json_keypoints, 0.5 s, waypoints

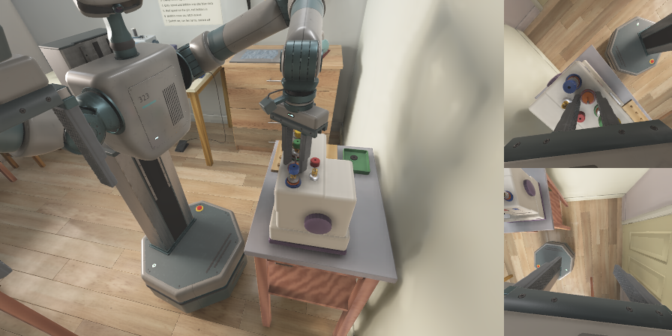R 405 -447 472, 0 0 -100, 0 -100 0, 128. L 570 -26 270, 0 0 -100, -94 35 0, 39. Base. Camera 710 -507 693, -37 66 -66, 90 43 -7
{"right": {"points": [405.0, -447.2, 591.6, 404.8, -373.1, 471.7, 404.6, -521.1, 471.5]}, "left": {"points": [570.3, -26.0, 390.1, 542.9, -16.0, 270.1, 597.8, -36.5, 270.2]}, "base": [0.0, 0.0, 0.000]}

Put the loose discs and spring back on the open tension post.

{"right": {"points": [404.7, -447.2, 591.7, 404.5, -373.2, 471.7, 404.3, -521.2, 471.6]}, "left": {"points": [573.9, -26.5, 441.1, 548.9, -17.3, 321.1, 599.1, -36.1, 321.1]}, "base": [0.0, -0.1, 0.000]}
